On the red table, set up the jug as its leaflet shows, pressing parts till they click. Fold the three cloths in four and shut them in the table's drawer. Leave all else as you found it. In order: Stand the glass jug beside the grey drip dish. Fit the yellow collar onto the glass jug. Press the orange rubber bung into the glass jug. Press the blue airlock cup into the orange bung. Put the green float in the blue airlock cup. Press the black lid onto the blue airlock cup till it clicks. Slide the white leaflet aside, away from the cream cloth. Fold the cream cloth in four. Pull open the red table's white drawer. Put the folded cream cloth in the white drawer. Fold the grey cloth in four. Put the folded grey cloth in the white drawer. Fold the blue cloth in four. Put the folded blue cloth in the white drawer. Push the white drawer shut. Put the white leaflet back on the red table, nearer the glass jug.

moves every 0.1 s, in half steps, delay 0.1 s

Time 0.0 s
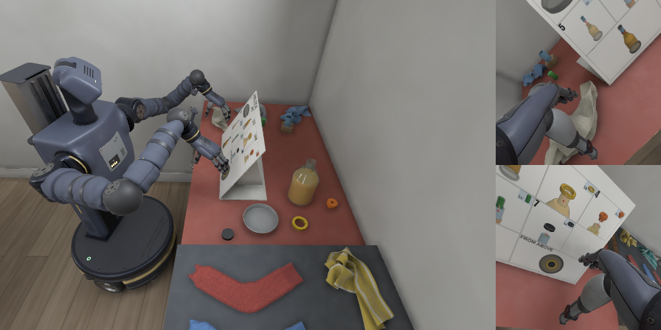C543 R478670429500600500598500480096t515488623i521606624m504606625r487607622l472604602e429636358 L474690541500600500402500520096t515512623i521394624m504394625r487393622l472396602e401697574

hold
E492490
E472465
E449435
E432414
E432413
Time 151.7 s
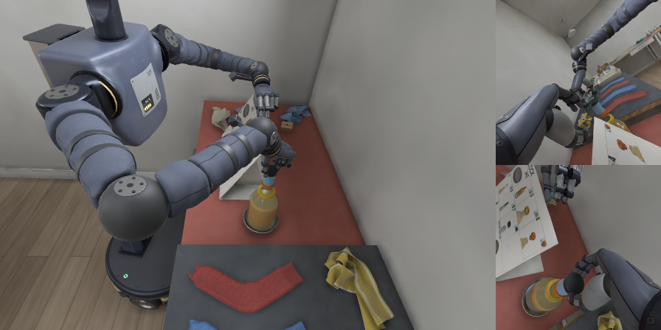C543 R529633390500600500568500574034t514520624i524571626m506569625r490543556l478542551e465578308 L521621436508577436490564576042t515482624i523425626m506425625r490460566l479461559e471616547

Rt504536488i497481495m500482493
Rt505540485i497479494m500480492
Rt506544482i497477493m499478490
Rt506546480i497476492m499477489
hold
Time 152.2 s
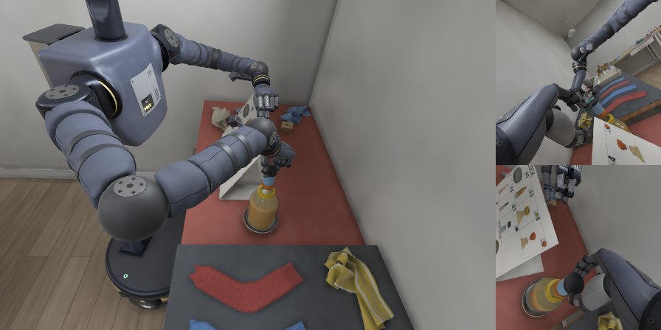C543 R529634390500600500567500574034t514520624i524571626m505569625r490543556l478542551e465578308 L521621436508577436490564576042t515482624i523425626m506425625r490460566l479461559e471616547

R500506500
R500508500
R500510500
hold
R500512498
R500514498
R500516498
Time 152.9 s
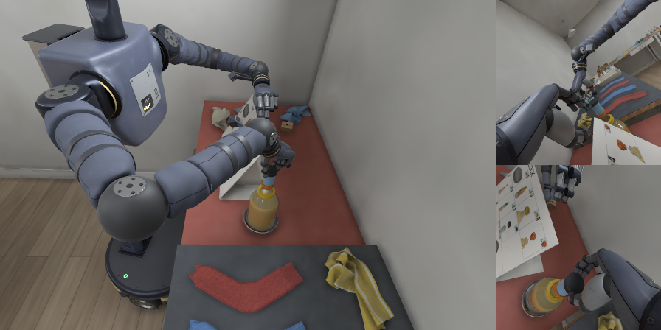C543 R529634390500600500567499574034t514521624i523571626m505568625r490543556l478542551e465578308 L521621436508576436490564576042t515482624i523425626m506425625r490460566l479461559e471616547

R500516498
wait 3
R500512498
R500510498
R500506500
R498502500
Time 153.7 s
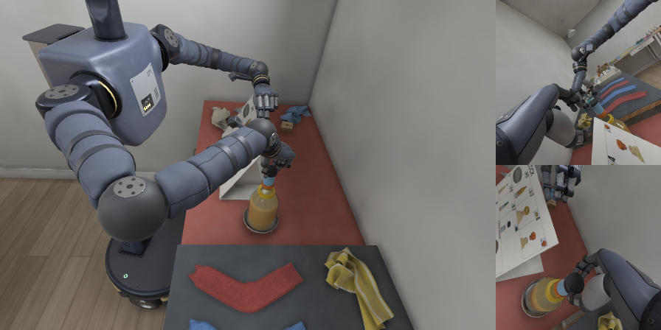C543 R529634390500600501567499574034t514520624i523571625m505568625r490543556l478542551e465579308 L521621436508576436490564576042t515482624i523425626m506425625r490460566l479461559e471616547

R500500498
R500498498
R498496500t505543483i498477493m501479492
Rt503535488i498481495m501483494l500500499
R500496500t503536488m500483493
Rt504540485i497478493m499480491
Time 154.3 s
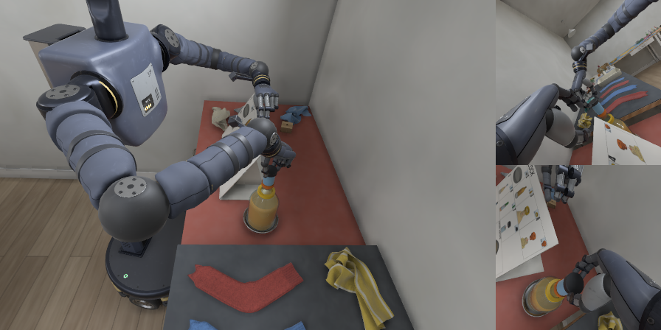C543 R529634390500600500568500574034t515520624i524571626m506569625r490543556l478542551e465578308 L521621436508577436490564576042t515482624i523425626m506425625r490460566l479461559e471616547

R498496500t505544482i497476492m500478490
Rt505546480i497475491m500477489l500500501
hold
Ri497475492
R498498500
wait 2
Rt502525494i498487497m500488496
Rt500499500i500499500m500499500
Rt500499500i500501500m500501500
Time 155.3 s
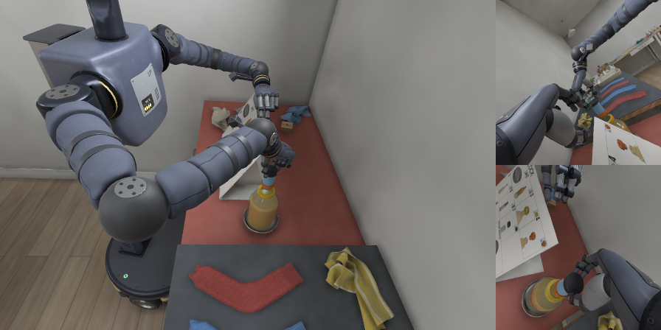C543 R529634390500600500568500574034t514520624i524571626m506569625r490543556l478542551e465578308 L521621436508577436490564576042t515482624i523425626m506425625r490460566l479461559e471616547

Rt500498500i500503500m500503500
Rt500498500i500504500m500503500
Rt500494499i500507499m500507499r500499502l500499501
Rt501488499i500514499m500515499r500497503l501498505
Rt501486500i500515500m500517500r500498506l501499503
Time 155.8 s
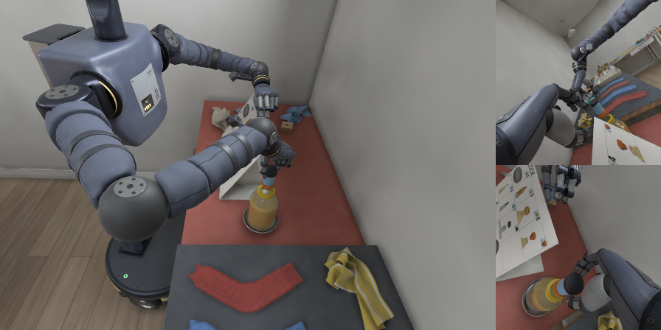C543 R528634390500600500568500574048t514514624i524578625m506576625r490542557l478541552e465578308 L521621436508577436490564576042t515482624i523425626m506425625r490460566l479461559e471616547

Rt501491500r500499504l501498503
Rt500496500l501498503
Rr500500502
Rr500500502
Rm501500500r500500502l500500502
Rr500500502
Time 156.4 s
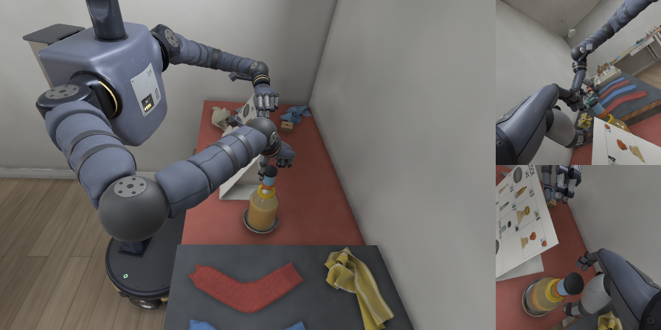C543 R528634390500600500567500574073t515502624i524591626m506591626r490540563l479538558e465578308 L521621436508577436490564576042t515482624i523425626m506425625r490460566l479461559e471616547

Rr500500502
Rr500500502l500501501
hold
R500492500
R500478500
R500468500
R500464500
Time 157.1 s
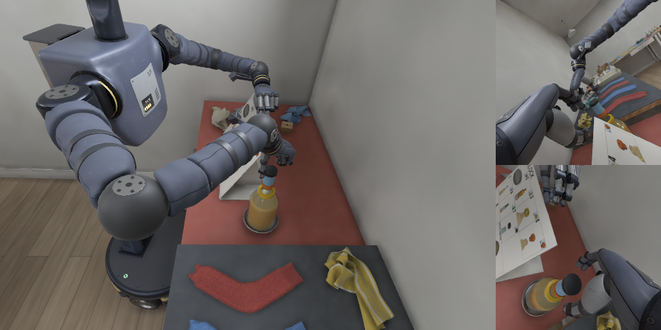C543 R529631390500600500568500574073t515502624i524591626m507591626r490540566l478539559e465577308 L521621436508577436490564576042t515482624i523425626m506425625r490460566l479461559e471616547

R492466497
R481468493
R471470492
R469470490
R469468490
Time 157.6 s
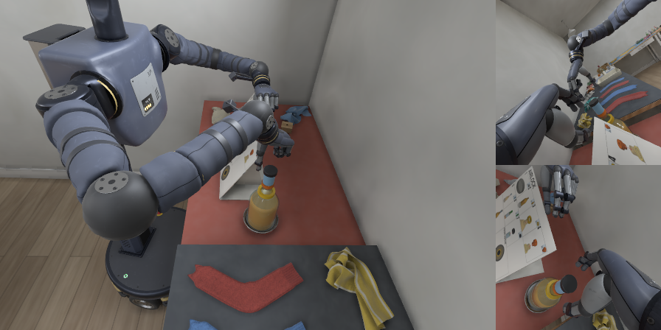C543 R524622389500600500567500574073t515502624i524591626m507591626r490540566l479539559e462574306 L521621436508577436490564576042t515482624i523425626m506425625r490460566l479461559e471616547

R469470490e477480488
R467474490
R461484489
R455490487
R453492488
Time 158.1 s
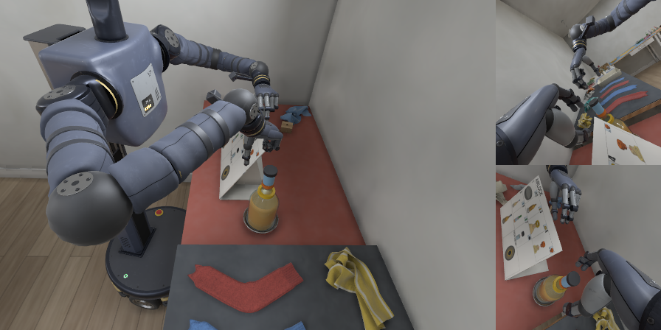C543 R515616386500600500567500574073t515502624i524591626m507591626r490540566l479539559e455571302 L521621436508576436490564576042t515482624i523425626m506425625r490460566l479461559e471616547

R455492487
R455492487
R465494489
R484498495
hold
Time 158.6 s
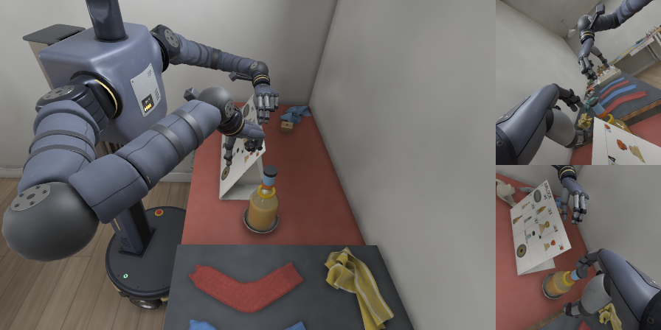C543 R504614383500600500568500574073t515502624i524591626m507591626r490540566l479539559e446571297 L521621436508576436490564576042t515482624i523425626m506425625r490460566l479461559e471616547

hold
hold
hold
L498496504502496502500
L500496506504492504500
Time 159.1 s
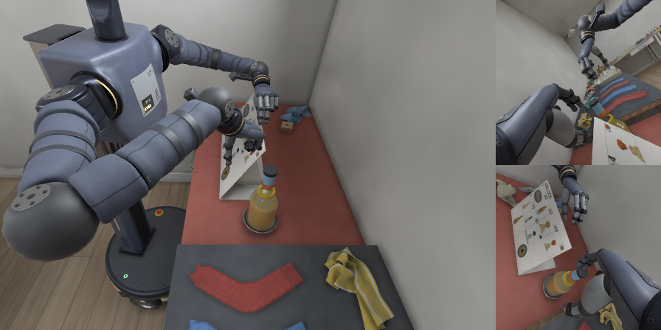C543 R504614383500600500567500574073t515502624i524591626m507591626r490540566l479539559e446571297 L521621436508577436489564576042t515482624i523425626m506425625r490460566l479461559e471616547

L501496508506488506500
L501494510507488508500
L501492512507486510500
L503494512507486510500
L501494512507484508500
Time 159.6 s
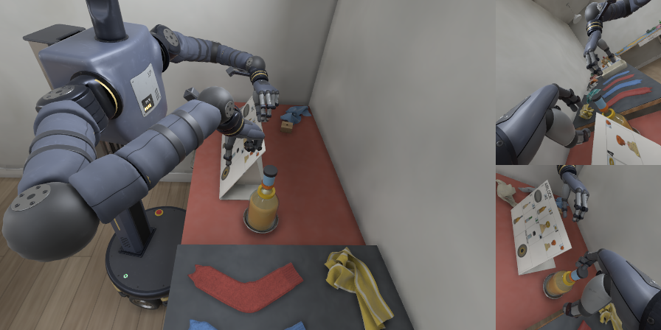C543 R504614383500600500567500574073t515502624i524591626m507591626r490540566l479539559e446571297 L522619439510581442476558578042t515482624i523425626m506425625r490460566l479461559e470609550

L501494514509484509500
L503492514509482509500
L503494514509482511500
L503492514509482511500
L503494516509480511500
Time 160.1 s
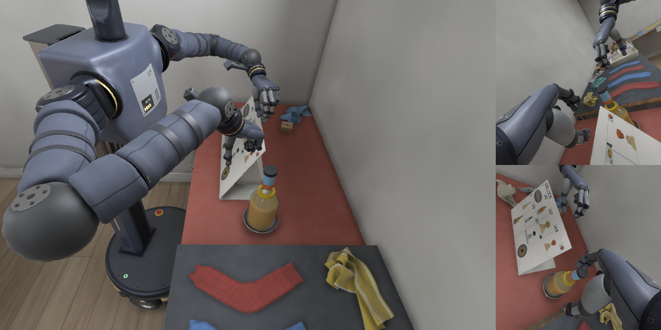C543 R504614383500600500567500574073t515502624i524591626m507591626r490540566l479539559e446571297 L523618443511586450459549577042t515482624i523425626m506425625r490460566l479461559e469603553

L501494516511480511500
L501494516511480511500
L503494516511478511500
L503496516511478513500
L503496516511478513500
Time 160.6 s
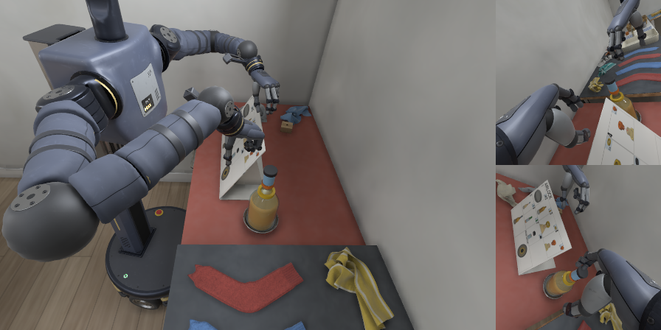C543 R504614383500600500567500574073t515502624i524591626m507591626r490540566l479539559e446571297 L523617448510592461439537571042t515482624i523425626m506425625r490460566l479461559e469599554

L503498516511478513500
L503498516511478513500
L503500516511478513500
L505502516511478513500
L505502516511478513500
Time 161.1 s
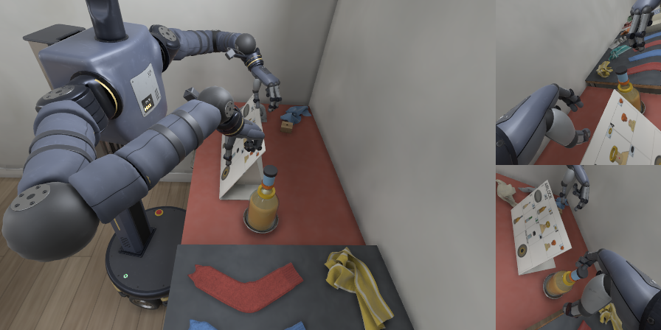C543 R504614383500600500567500574073t515502624i524591626m507591626r490540566l479539559e446571297 L524617453505596472422521559042t515482624i523425626m506425625r490460566l479461559e472598552

L505504516513478513500
L503506516513478513500
L503506516511480513500
L505506514511480513500
L505508514511478513500
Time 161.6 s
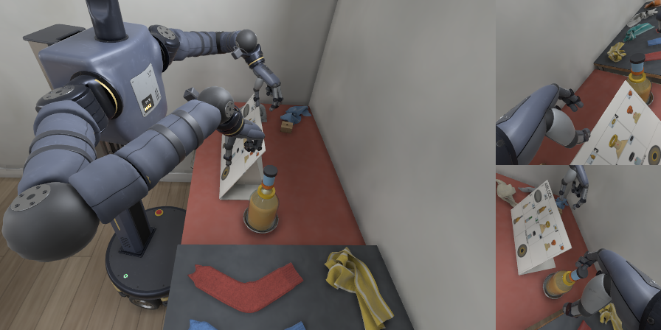C543 R504614383500600500567500574073t515502624i524591626m507591626r490540566l479539559e446571297 L525618457497598482410505543042t515482624i523425626m506425625r490460566l479461559e477598549

L503508514511480511500
L503510514511480511500
L505510512511480511500
L505510512511482511500
L503510512509482511500
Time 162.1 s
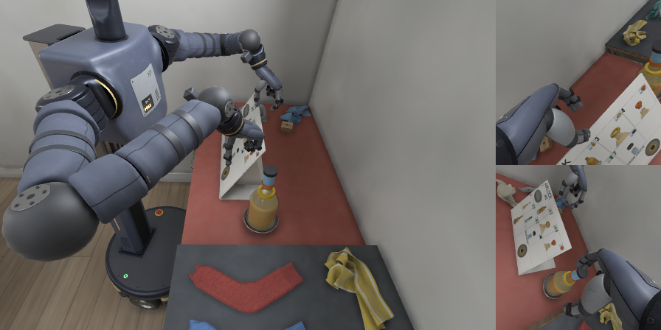C543 R504614383500600500567500574073t515502624i524591626m507591626r490540566l479539559e446571297 L526621461489599491403491525042t515482624i523425626m506425625r490460566l479461559e483599545

L503510512509482511500
L503510512509484509500
L505508510509484509500
L505508510509484509500
L503510508507486508500
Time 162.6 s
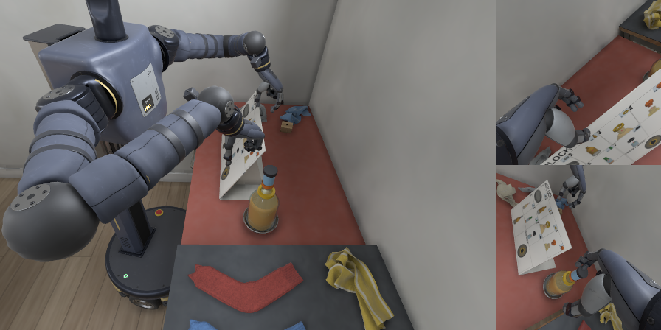C543 R504614383500600500567500574073t515502624i524591626m507591626r490540566l479539559e446571297 L527623465480598496402481508042t515482624i523425626m506425625r490460566l479461559e487599541

L503508508506488506500
L503506508506490506500
L501508508506490506500
L494518504
L488528501500498502500
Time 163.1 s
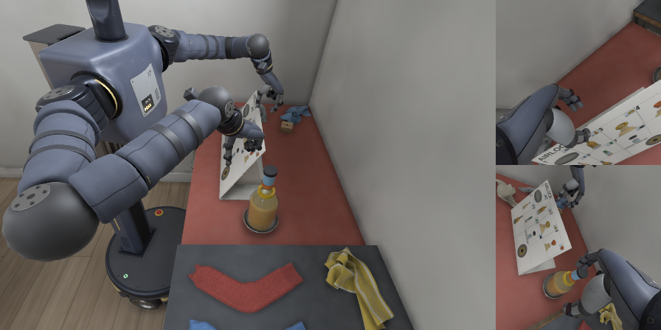C543 R504614383500600500567500574073t515502624i524591626m507591626r490540566l479539559e446571297 L527626467475597499403475496042t515482624i523425626m506425625r490460566l479461559e489599539

L486532499e489504509
L484532499
L486532499
L486534499
L486534499
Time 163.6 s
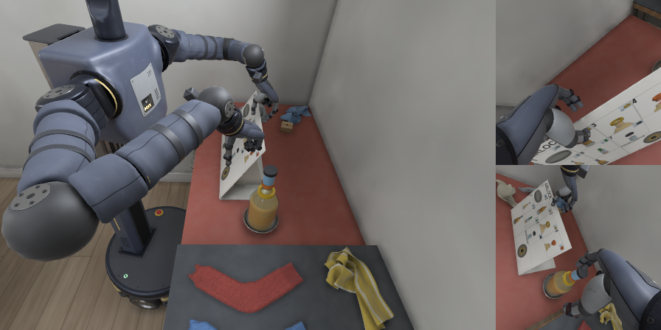C543 R504614383500600500567500574073t515502624i524591626m507591626r490540566l479539559e446571297 L523635467474597499403474496042t515482624i523425626m506425625r490460566l479461559e487601541

L486530501
L490518501
hold
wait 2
Lt500495500i500507500m500505500
hold
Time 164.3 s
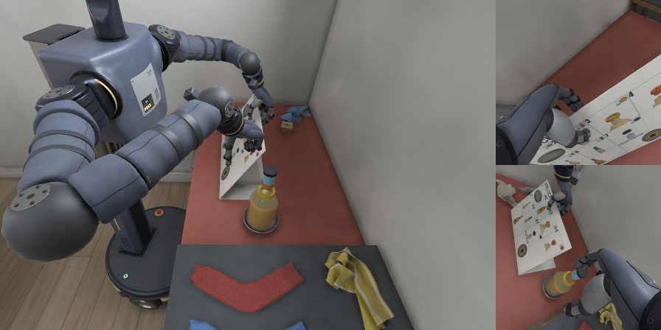C543 R504614383500600500568500574073t515502624i524591626m507591626r490540566l479539559e446571297 L521640467474597499403474496042t515482624i523425626m506425625r490460566l479461559e484604542

Lt500495500i500507499m500505500
Lt500496500i500507499m500505500
Lt500496500i500506500m500505500
Lt500496500m500505500
Lt500495500i500505500m500505500
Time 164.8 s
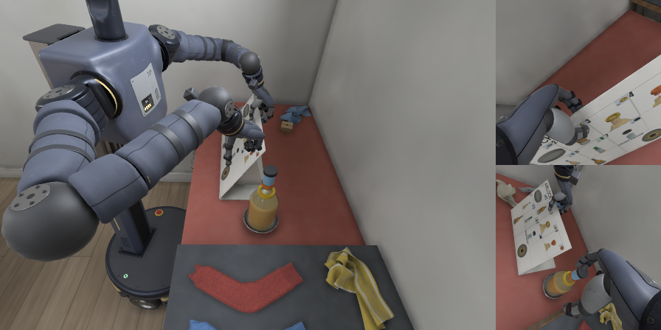C543 R504614383500600500567500574073t515502624i524591626m507591626r490540566l479539559e446571297 L521640467474597499403474496026t515475625i523436625m506433625r490460566l479461559e484604542

Lt500495500i500506500m500505500
Lt500495500i500506500m500505500
Lt500495500i500506500m500505500
Lt500495500i500506500m500505500
Lt500495500i500506500m500505500
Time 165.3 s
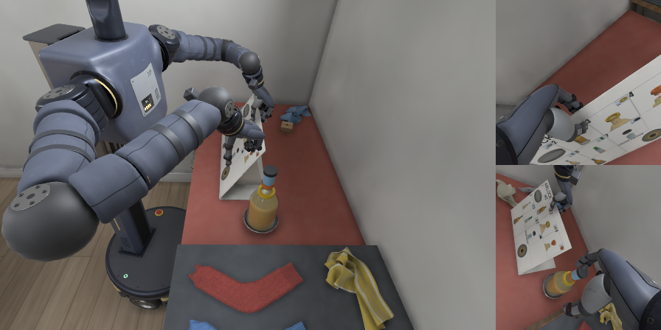C543 R504614383500600500567500574073t515502624i524591626m507591626r490540566l479539559e446571297 L521640467474597499403474496010t515468625i524444626m506441625r490460566l479461559e484604542

Lt500495500m500505500
Lt500495500i500502499m500505500
Lt500496499i499505498m500502499
Lt501488496i498509497m500504497r500500498l500499499
Lt502479492i497511496m499506496r500500497l500500497
